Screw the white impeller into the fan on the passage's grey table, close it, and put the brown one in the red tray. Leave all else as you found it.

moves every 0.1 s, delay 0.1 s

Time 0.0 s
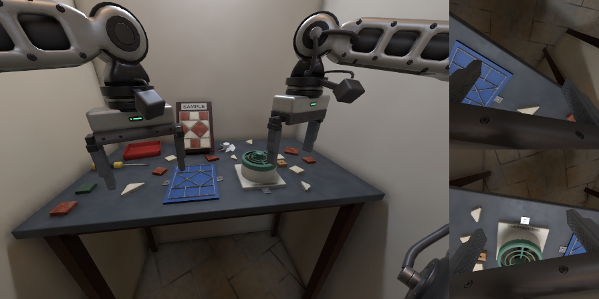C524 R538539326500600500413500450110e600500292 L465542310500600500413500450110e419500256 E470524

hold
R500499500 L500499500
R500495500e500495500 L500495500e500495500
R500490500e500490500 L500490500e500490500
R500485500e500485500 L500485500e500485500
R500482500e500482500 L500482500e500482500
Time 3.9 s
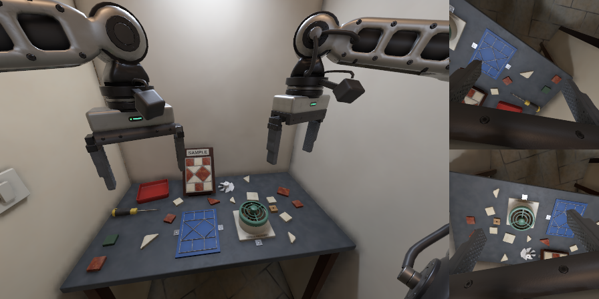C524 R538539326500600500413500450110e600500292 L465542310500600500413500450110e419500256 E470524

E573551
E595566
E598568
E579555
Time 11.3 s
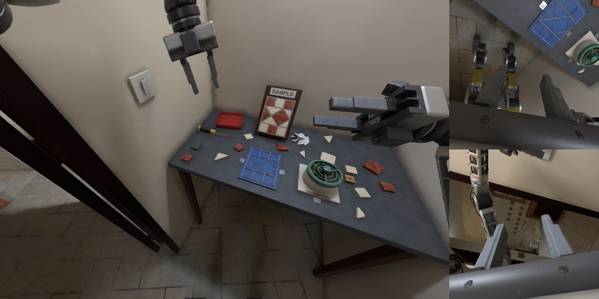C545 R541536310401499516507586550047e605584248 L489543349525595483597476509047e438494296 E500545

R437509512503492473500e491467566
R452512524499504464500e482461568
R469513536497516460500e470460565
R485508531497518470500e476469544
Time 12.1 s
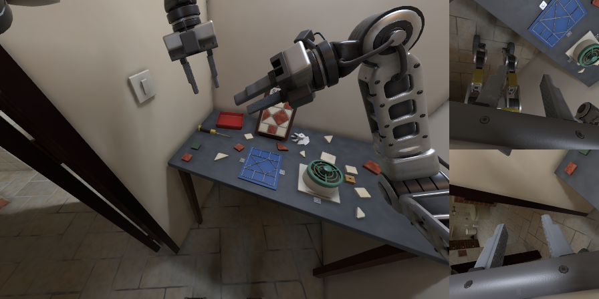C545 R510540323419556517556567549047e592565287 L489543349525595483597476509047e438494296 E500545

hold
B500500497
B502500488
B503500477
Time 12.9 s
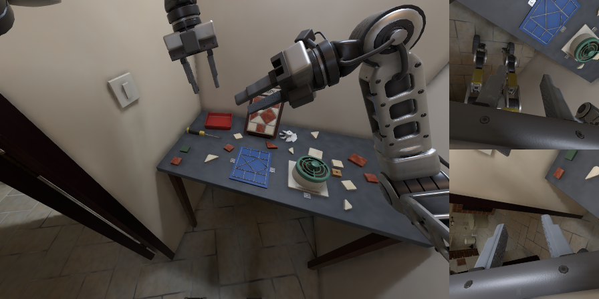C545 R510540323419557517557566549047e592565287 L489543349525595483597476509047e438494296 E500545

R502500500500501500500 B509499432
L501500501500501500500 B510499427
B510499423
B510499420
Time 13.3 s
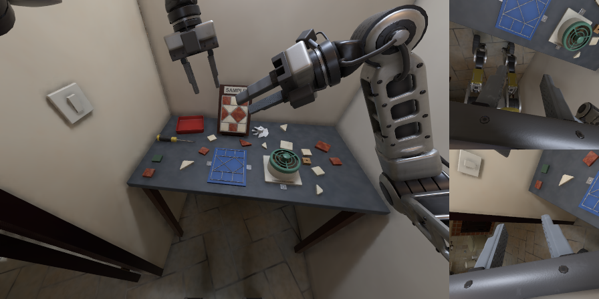C545 R511540323419557518557566548047e593565286 L489543349525595483597476509047e438494296 E500545

B510500419
B510500420
B510499423
B510499427
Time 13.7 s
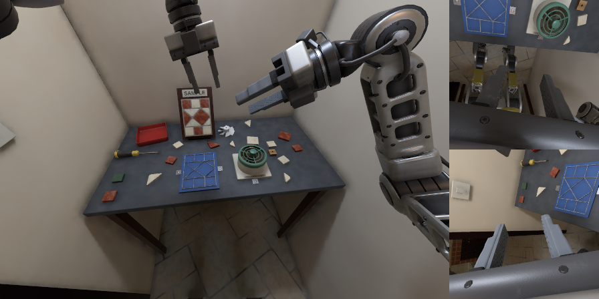C545 R511540323419557518557566548047e593565286 L489543349525595483597476508047e439494296 E500545

B509499432
B508500439
B507500448
R499500500 B506500457
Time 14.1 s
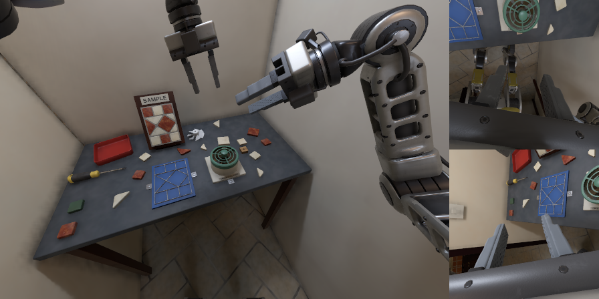C545 R511541323419556518557566548047e592565286 L489543349525595483597476508047e439494296 E500545

L499500500 B504500467
R499500500 B503500477
L498499499500499500500 B502500488
R498500500500499500500 B502500501
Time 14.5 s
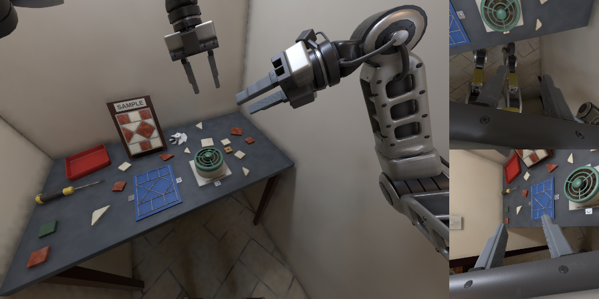C545 R510541323419556518557566548047e592565287 L489543349525595483597476508047e438494296 E500545

B503500516
R499500500 B506500531
R499500500 L498500501 B510500545
L498501501 B513500556
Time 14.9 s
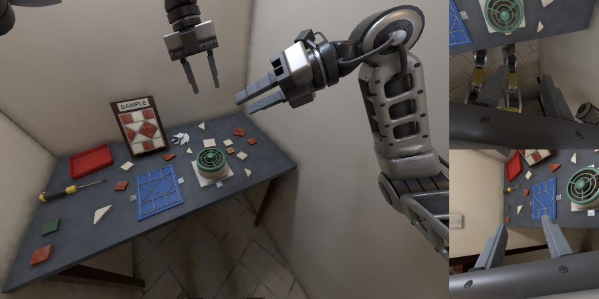C545 R510541323419556517557566549047e592565287 L489543349525595483597476509047e438494296 E500545

B514501565
R499500500 B515501571
L499499499 B516501574
R499500500 B516501572
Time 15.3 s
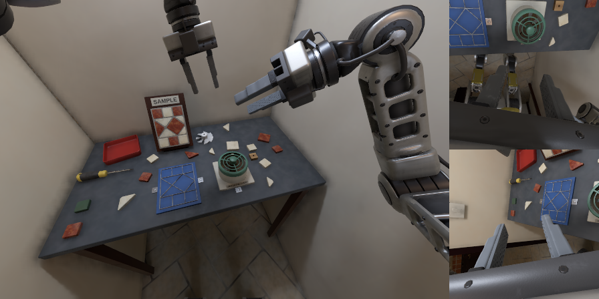C545 R510541323419556517557566549047e592565287 L488543349525595483597476509047e438494296 E500545

L500500500 B515501568
B513501560
B511501549
B508500535
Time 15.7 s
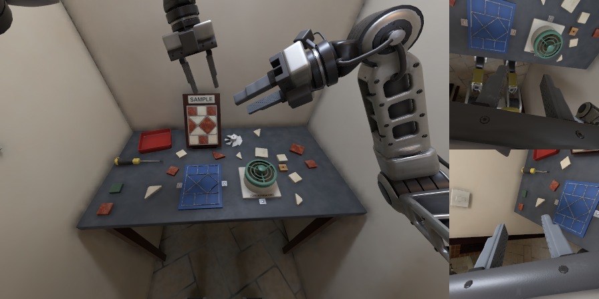C545 R510541323419557517557566549047e592565287 L488543349525595483597476509047e438494296 E500545

L502500500 B504500521
R502500499
R502499499 L502499499
hold
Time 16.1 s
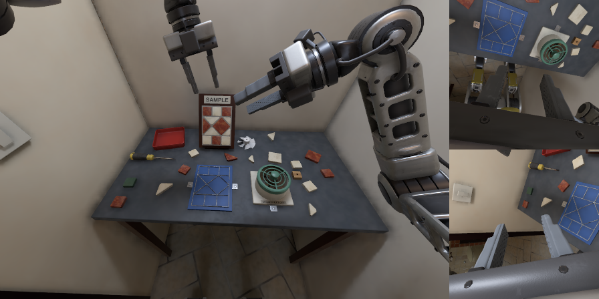C545 R510541323419557517557566549047e592565287 L489543349525595483597476509047e438494296 E500545

hold
hold
hold
hold
R512522499495508490500 L484516503499493504500
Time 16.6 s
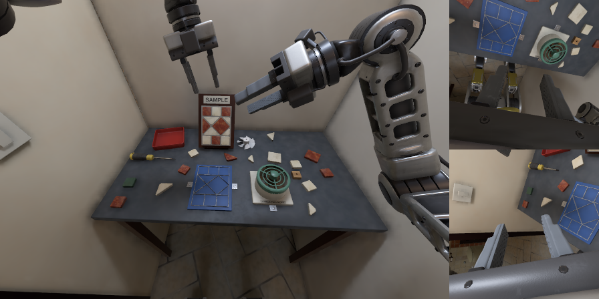C545 R510540323419556517557566549047e592565287 L489543349525595483597476509047e438494296 E500545

R524545498491516480500 L468532505498486508500e479509502
R529554497490520475500 L461540506498483509500e474512502
R530553497492521476500 L462539506499483509500e475515502
R531552497494522477500 L462539507500482509500e478515502
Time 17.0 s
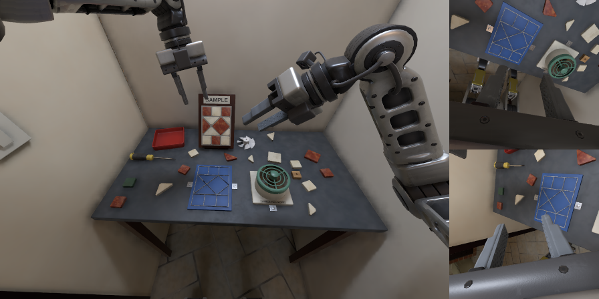C545 R518555322439575524578554530047e598564284 L478554350519597485596485525047e431497297 E500545

R531551497496523477500e510497493 L462539507500482509500e479517502
R531550497498524477500e510492495 L461538506500482509500e482517501
R531549497501525478500e509491498 L462538506501482509500e482518502
R531548497503525479500e505493500 L462538507501481510500e483522501
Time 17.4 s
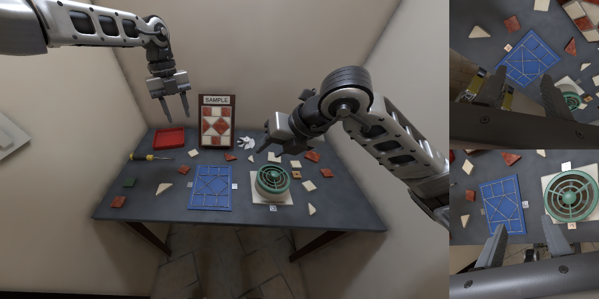C545 R531578321477592533597525497047e603562280 L462570353510599488587497550047e422504297 E500545

R529544497505523480500e501494503 L461538507502480510500e485522501
R518527498504514487500e499496504 L461538507503479510500e486521500
R507509499 L460537506503478510500e488521500
L460536506504476510500e490520500
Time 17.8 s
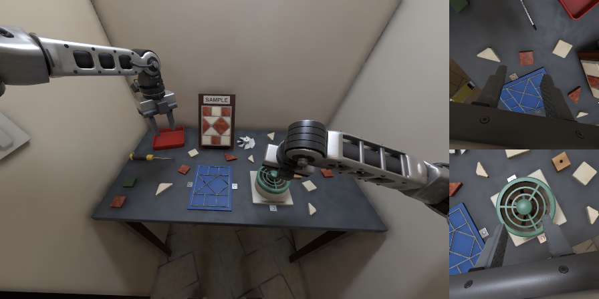C545 R542595320513591540595501468047e604559281 L445587356498600492568507573047e415513298 E500545

L459536506506475511500e491520500
L460536507507475511500e492522499
L460536507508474511500e494525500
L459536506509473511500e496524500
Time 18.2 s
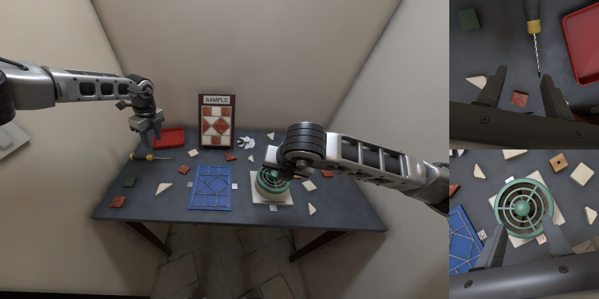C545 R543595320514591540595500467047e604559281 L428602359485599497536509593047e412522298 E500545

Re500500500 L462533506509475510500e497525499
L476520503506485506500
L492507501
hold
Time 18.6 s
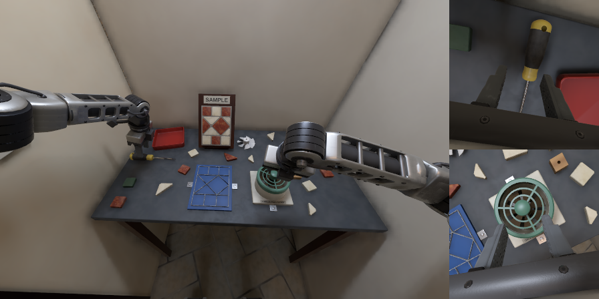C545 R543595320513591540595500468047e604559281 L413615361473596500503501600047e410532297 E500545

L501500500500500500500
R500503501 L500501501
R501515507499501500500 L499510507500502500500
R503527513 L499519512500504500500
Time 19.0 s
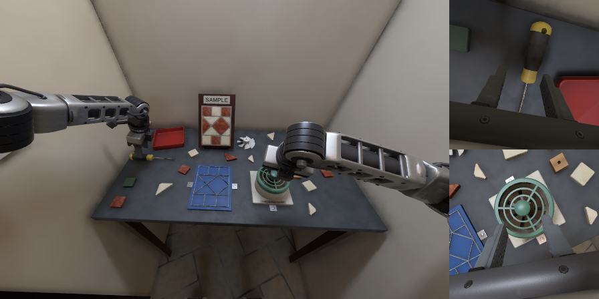C545 R543595320513591540595500468047e604559281 L413615361473596501503500600047e410532298 E500545

R504531515 L499527510
R504528513 L499527505
R503522509 L500522501
R502515506 L500515500
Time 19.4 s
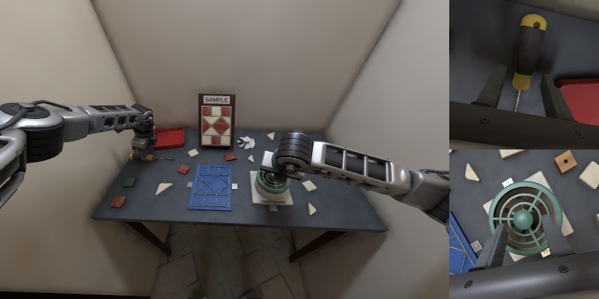C545 R544607325514591539594500467047e604563279 L412625365473596501506500600047e417541300 E500545

R501507503 L500508500
L500503500
hold
R500500500500500500460 L500500500500501501460
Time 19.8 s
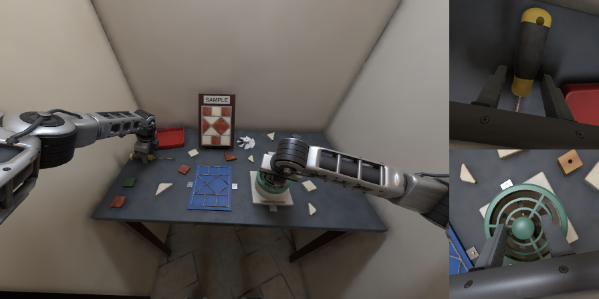C545 R545611327514591539594500467047e604564278 L413629365473596502506500600047e419544300 E500545

R500500500500500500460 L500500500500501500460
R500500500500500500470 L500500500500500500460
L500500500500499500490
L500500500500500500490
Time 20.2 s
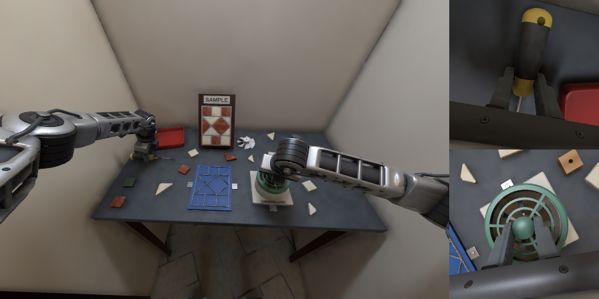C545 R544611327514591539594500467027e604564278 L413630365472596502507500600027e419544300 E500545

L500500500500500500490
R500499500 L500497500
R500495500 L501484500
R500490500 L500468500
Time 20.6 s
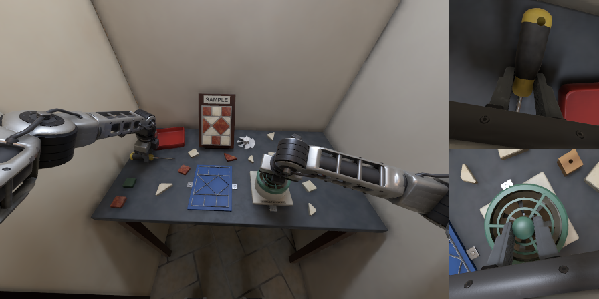C545 R544611327514591539594500467027e604564278 L413629365472596502507500600027e419544300 E500545

R500482500 L500460500
R500478499 L500462499
R500488500 L500478500
L500493500
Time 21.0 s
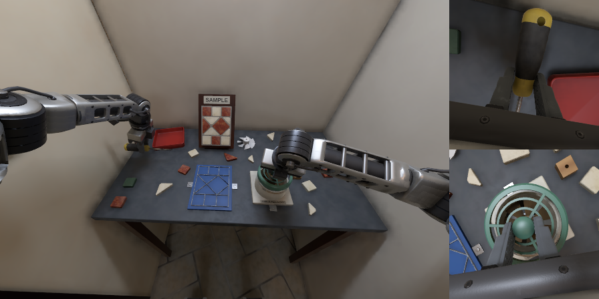C545 R544605327514591539594500467027e604562279 L413613365472596502507500600027e413534299 E500545

L500500500
hold
R502500503 L504499500499502499500
R512500518 L525499500495512493500
R523501535500501500500 L547498500490523486500
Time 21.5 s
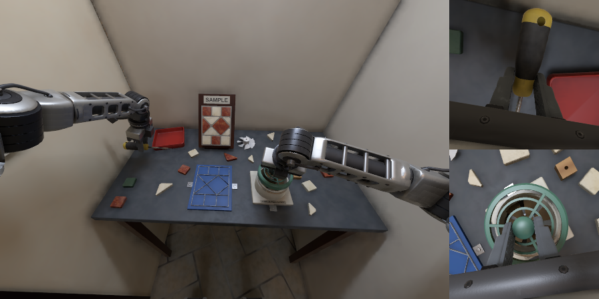C545 R545604328514591539594500467027e604562279 L413613365473596501508501600027e413533299 E500545

R529501543 L558497500489529483500
R529500544 L559496501490530482500
R529499544501501500500 L557495499492531481500
R529500544 L554494498494531480500
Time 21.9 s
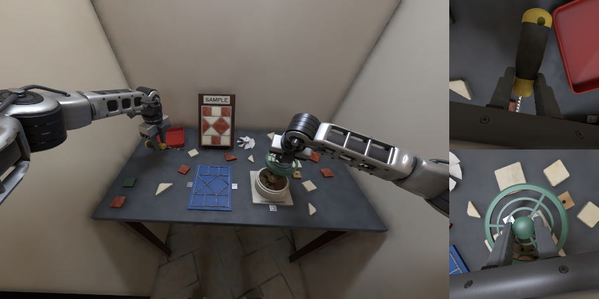C545 R555605344514591538594500466027e605559280 L435612365494600493545509589027e420536302 E500545

R529501544 L551494497496530479500
R528500544 L547493496498530478500
R528500544500501500500 L543492493500529477500
R528500543 L539491491502529477500
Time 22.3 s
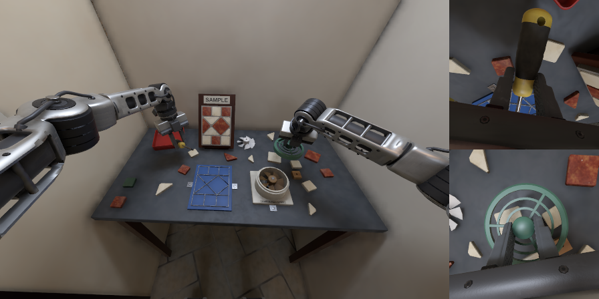C545 R568605363514591538594500465027e603556283 L457609364520597484580494560027e430540304 E500545

R526503540501501500500 L535491490504528476500
R523509536 L532489489506527476500
R517518527 L530488488507527475500
R510527517 L528488487509526474500
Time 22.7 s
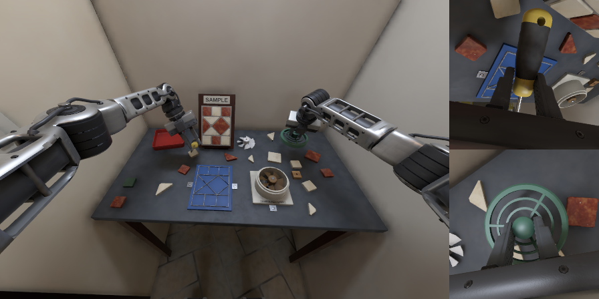C545 R579607380515591538593500463027e594554290 L473605359543587476589461522027e433543304 E500545

R504536507 L528488487511524473500
R500540502 L527487487512522473500
R499531500 L527487488513521473500
R499519499500500500517 L528487488515520472500
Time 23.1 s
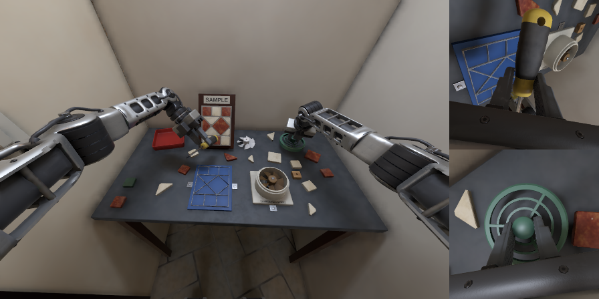C545 R582620384515591539593500463027e587558293 L485600354564570468569429484027e432548303 E500545

R500509499 L528487487517518471500
L527487487517516471500
L526486489518513471500
R499498498 L527486488519512471500
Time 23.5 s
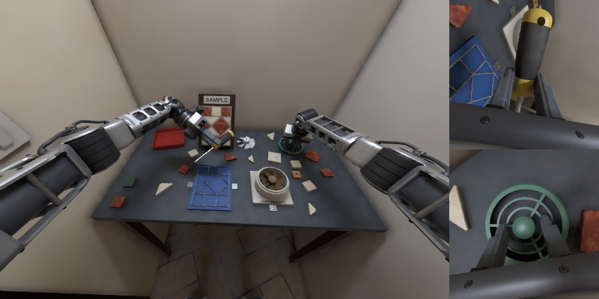C545 R582625384515591539593500463044e585560294 L496594349579548462527417452027e433554302 E500545

R495480491499499500500 L526486488520510471500
R490462481498496499512 L526486488521508470500
R484456470494487496500 L526486488522506470500
R478462463490477494500 L526486488522504470500
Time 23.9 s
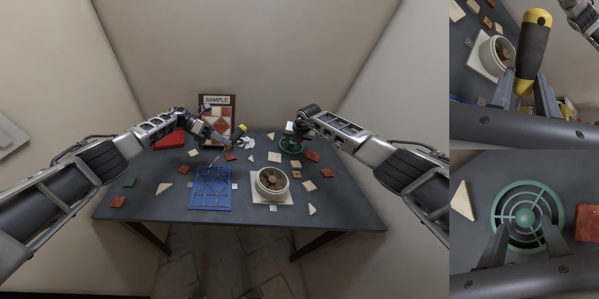C545 R580618380515591538594499466052e592558291 L508588344589522460484432428027e436561299 E500545

R474467460488471493500 L525486489522501470500
R472468458487468493500 L524486489522499470500
R471469457486466494500 L524486489522497470500
R472468458486466495500 L523487490520496473500
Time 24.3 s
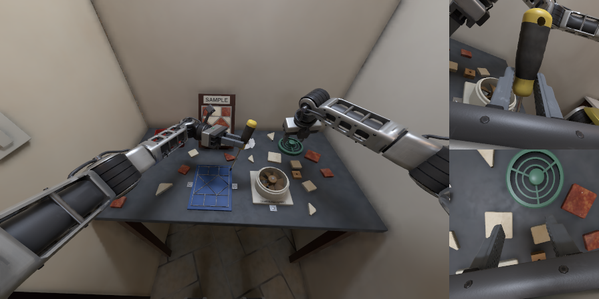C545 R570603364511595528599487505056e601552287 L518582339592495460460472413027e442568296 E500545

R472468458487466497500 L514492494512497483500
R472468458488465498500 L505497498
R471468457489465499500 L500500500501500499500
R471468457489465500500e499483505
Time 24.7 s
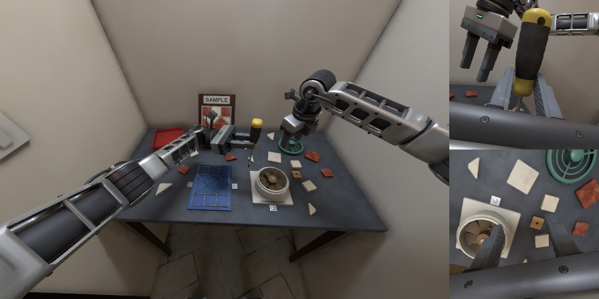C545 R558590347505599515583487554056e604547286 L525579336589478461460499408027e448572294 E500545

R471468458489465501500e499475506
R473470461490467501500e499469506
R483480474493479501500e500479503
R494492490497492501500
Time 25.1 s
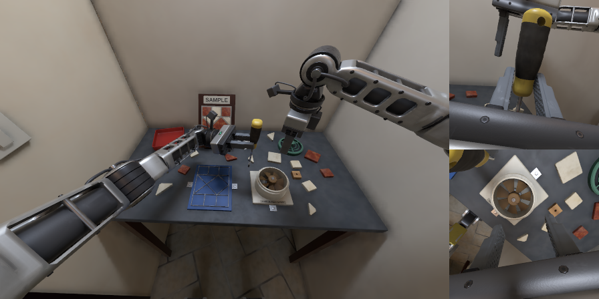C545 R546577329501600502547498588056e604537288 L525579336589478461460500408027e448571294 E500545

hold
R500500500
L502500498
L517499491
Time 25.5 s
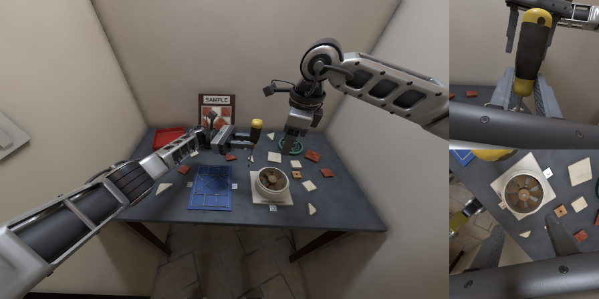C545 R544575327500600500541500591056e604535288 L525579336589478461460500408027e448571294 E500545

L532499484
L537499482
L533500485
L529500487e512501498
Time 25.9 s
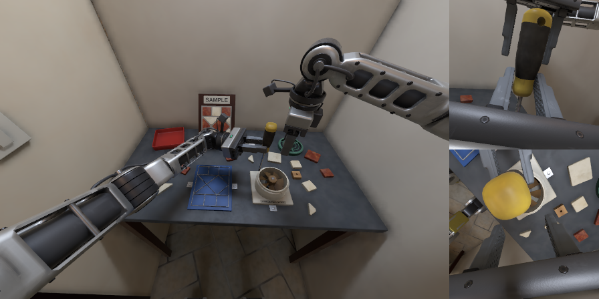C545 R544575327500600500541500591056e604535288 L535579331589478461460500408027e451574292 E500545

L526500488e511500499
L516499493
hold
R500500500 L500500500
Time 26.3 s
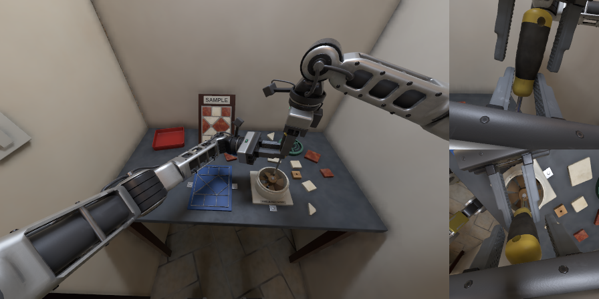C545 R544575327500600500541500591056e604535288 L546579326589478461460500408027e455575291 E500545

R500500500500499500460
R500500500500499500460
R500500500500500500462
hold
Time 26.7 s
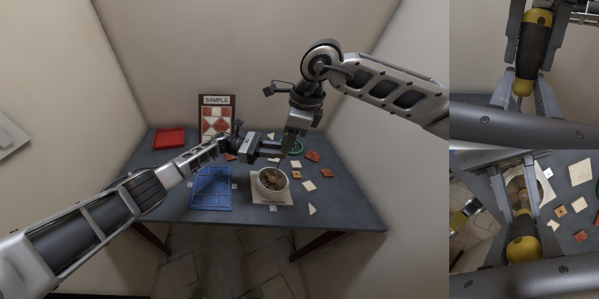C545 R544575327500600500540500591033e604535288 L546579326590478461460500408027e455575290 E500545

L500500500500500500533
hold
hold
hold
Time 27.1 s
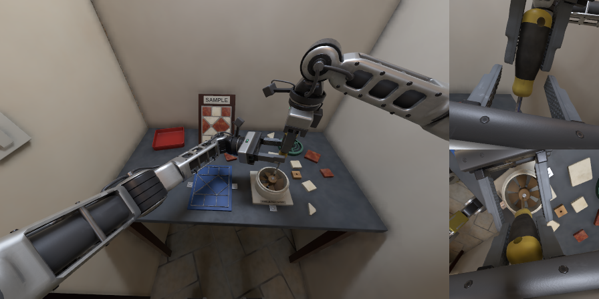C545 R544575327500600500541500591033e604535288 L546579326589478461460500408060e455575290 E500545

L497501502
L482501508
L466502515501500502500
L457507519502500506500
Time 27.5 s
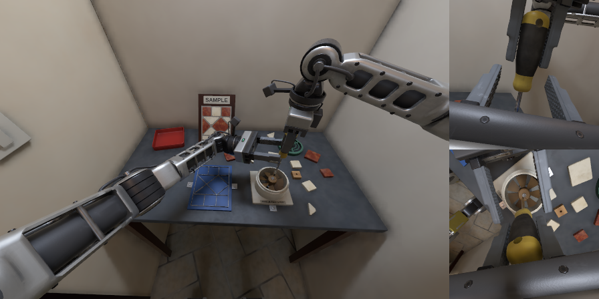C545 R544575327499600500541500591033e603535288 L541579328590479461460500408060e454575291 E500545

L458512519504501510500
L459517518506501512500
L462517516506500513500
L476512510504500509500
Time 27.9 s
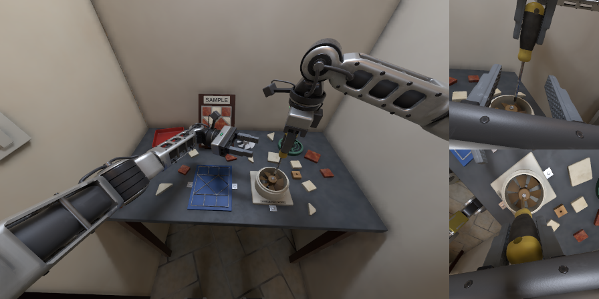C545 R544575327500600500541500591033e604535288 L523585336591495460460500409060e445570294 E500545

hold
L501500500
hold
R500500500500504500500
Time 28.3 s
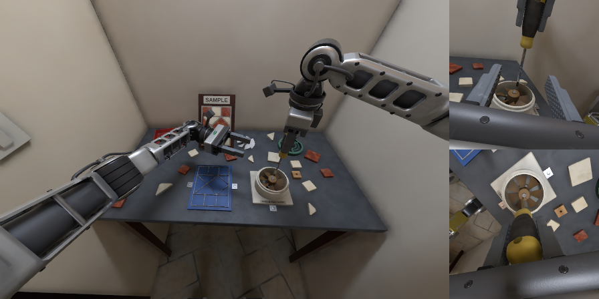C545 R544575327500600500541500591033e604535288 L519586338591501459459500409060e442568296 E500545

R500501500501524499500
R500503500502545499500
R500504500501556499500
R500505500500558500500
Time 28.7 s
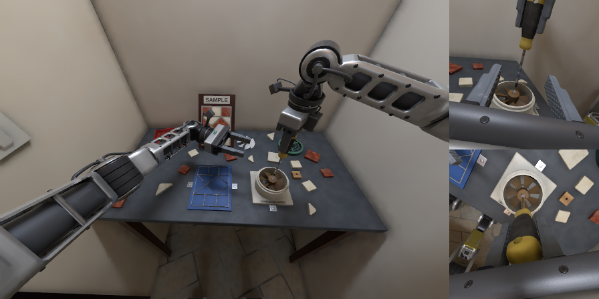C545 R544576327501600501576499565033e604536288 L519586338591501459459500409060e442568296 E500545

R500505500500559500500
R500504499500555500500
R500504499500535500500
R500506500500513500500
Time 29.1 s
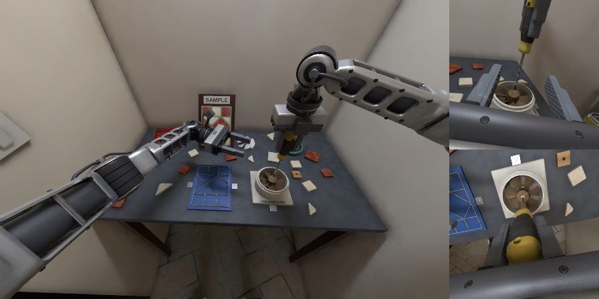C545 R545578327502600500600498491033e603537289 L519586338591500459459500409060e442568296 E500545

R500507500
R500506500500496500500
R500503500500478500500
R500502500500458500500
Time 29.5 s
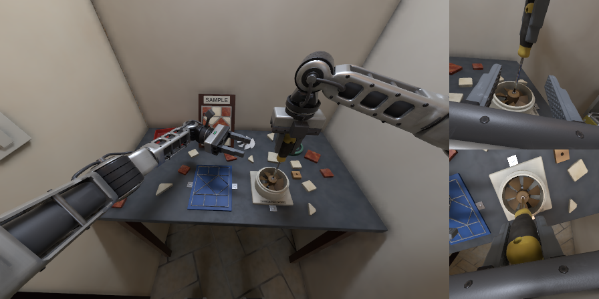C545 R545580327502600500600498492033e603538289 L519586338591500459459500409060e442568296 E500545

R500502500500447500500
R500502500500445500500e502495499
R500502500500445500500
R500502500500444500500
